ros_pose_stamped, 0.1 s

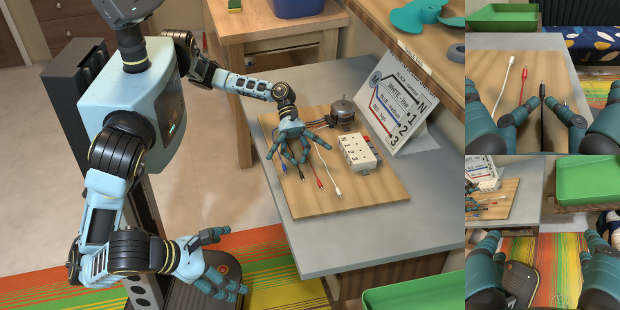R 316 -366 217, 64 42 -64, 40 -90 -19, 112, tips 19 -66 131, 19 66 131, -19 66 131, -19 -66 131. L 433 127 63, 28 -84 -46, -95 -32 0, 112, tips 19 92 115, 19 -92 115, -19 -11 131, -19 11 131. Base. Camera 470 -852 947, -18 73 -66, 98 17 -8
right_pose: {position: {x: 0.3161, y: -0.3656, z: 0.2167}, orientation: {x: -0.893, y: -0.150, z: -0.389, w: 0.172}}
right_gripper: {position: 0.1117}
right_thumb: {thumb_x: 0.0186, thumb_y: -0.0659, thumb_z: 0.1312}
right_index: {index_x: 0.0186, index_y: 0.0657, index_z: 0.1312}
right_middle: {middle_x: -0.0186, middle_y: 0.0657, middle_z: 0.1312}
right_ring: {ring_x: -0.0186, ring_y: -0.0657, ring_z: 0.1312}
left_pose: {position: {x: 0.4329, y: 0.1272, z: 0.0634}, orientation: {x: 0.694, y: -0.499, z: 0.421, w: 0.303}}
left_gripper: {position: 0.1117}
left_thumb: {thumb_x: 0.0186, thumb_y: 0.0922, thumb_z: 0.1148}
left_index: {index_x: 0.0186, index_y: -0.0921, index_z: 0.1153}
left_middle: {middle_x: -0.0186, middle_y: -0.0113, middle_z: 0.1312}
left_ring: {ring_x: -0.0186, ring_y: 0.0113, ring_z: 0.1312}
base: {forward: 0.0000, left: 0.0000, turn_left: 0.000}

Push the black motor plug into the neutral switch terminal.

right_pose: {position: {x: 0.3159, y: -0.3654, z: 0.2168}, orientation: {x: -0.893, y: -0.150, z: -0.389, w: 0.171}}
left_pose: {position: {x: 0.4348, y: 0.1232, z: 0.0572}, orientation: {x: 0.694, y: -0.499, z: 0.421, w: 0.303}}
left_index: {index_x: 0.0186, index_y: -0.0922, index_z: 0.1151}
left_middle: {middle_x: -0.0186, middle_y: -0.0111, middle_z: 0.1312}
left_ring: {ring_x: -0.0186, ring_y: 0.0111, ring_z: 0.1312}
base: {forward: -0.0001, left: 0.0001, turn_left: 0.000}
